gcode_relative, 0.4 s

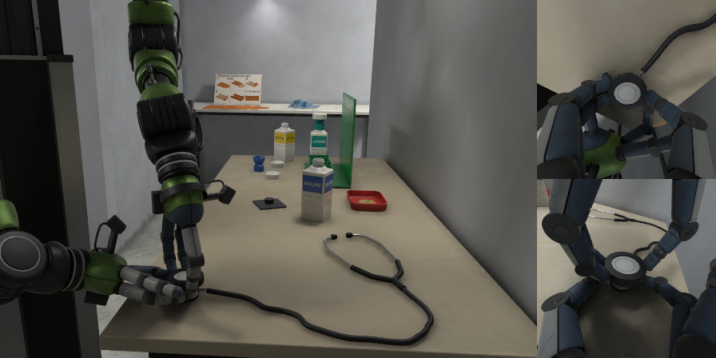R 394 -53 20, 75 61 -25, 66 -70 27, 85, tips 0 -39 144, 12 104 128, -12 23 141. L 394 -47 38, 0 0 -100, 85 -53 0, 45, tips 0 34 144, 12 -29 146, -12 -28 146. Base. Camera 812 -499 344, -50 83 -25, 86 52 1

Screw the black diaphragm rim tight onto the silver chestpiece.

T1 G91 G1 X-20.0 Y-16.7 Z3.0 A0.0 B0.0 C0.0 S87.3
T1 M100 (middle) 0.0 -1.0 0.1
T2 G91 G1 X0.0 Y0.0 Z0.0 A0.0 B0.0 C0.0 S29.8
